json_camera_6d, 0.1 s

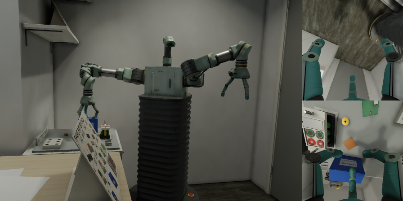R -409 115 1617, -5 99 12, -99 -6 9, 54, tips 0 -36 138, 30 17 138, -30 17 138. L 466 -28 1337, -3 99 13, -93 -8 35, 142, tips 0 82 147, 71 -41 147, -71 -41 147. Base. Camera 470, 3 -99 -13
{"right": {"position": [-0.409, 0.115, 1.617], "rotation": [-0.099, 0.115, -0.988, -0.994, -0.058, 0.093], "gripper": 0.054, "thumb": [0.000, -0.036, 0.138], "index": [0.030, 0.017, 0.138], "middle": [-0.030, 0.017, 0.138]}, "left": {"position": [0.466, -0.028, 1.337], "rotation": [-0.358, 0.115, -0.927, -0.933, -0.075, 0.352], "gripper": 0.142, "thumb": [0.000, 0.082, 0.147], "index": [0.071, -0.041, 0.147], "middle": [-0.071, -0.041, 0.147]}, "base": [0.000, 0.000, 0.000]}

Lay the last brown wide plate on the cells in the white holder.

{"right": {"position": [-0.404, 0.114, 1.619], "rotation": [0.442, 0.130, -0.887, -0.896, 0.023, -0.443], "gripper": 0.056, "thumb": [0.000, -0.035, 0.137], "index": [0.032, 0.019, 0.138], "middle": [-0.031, 0.018, 0.138]}, "left": {"position": [0.466, -0.028, 1.337], "rotation": [-0.358, 0.115, -0.927, -0.933, -0.074, 0.351], "gripper": 0.142, "thumb": [0.000, 0.082, 0.147], "index": [0.071, -0.041, 0.147], "middle": [-0.071, -0.041, 0.147]}, "base": [0.000, 0.000, 0.000]}
